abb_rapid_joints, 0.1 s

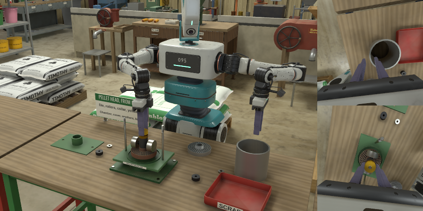R joints 94 -2 -90 50 93 -93 -50, 560 12 187, 0 0 -100, -98 -21 0, 40. L joints 107 99 -97 120 93 -100 -65, 308 461 189, 0 0 -100, 100 6 0, 34. Torso joints 382. Base. Camera 1768 793 879, -80 -47 -37, -50 87 -1
T_ROB_R: MoveAbsJ [94.2,-1.6,-89.5,50.1,93.2,-92.8,-50.4], vmax, fine, tool0;
T_ROB_R: g_MoveTo 40.3;
T_ROB_L: MoveAbsJ [107.2,98.9,-97.2,119.8,92.6,-99.6,-65.2], vmax, fine, tool0;
T_ROB_L: g_MoveTo 34.0;
Set_torso [382.2];
Set_base [0.0,0.0,0.0];

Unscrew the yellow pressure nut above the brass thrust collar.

T_ROB_R: MoveAbsJ [94.5,-1.4,-89.6,50.8,93.0,-93.0,-77.0], vmax, fine, tool0;
T_ROB_R: g_MoveTo 30.2;
T_ROB_L: MoveAbsJ [107.3,98.9,-97.1,120.0,92.6,-99.8,-65.2], vmax, fine, tool0;
Set_base [0.0,-0.1,0.0];
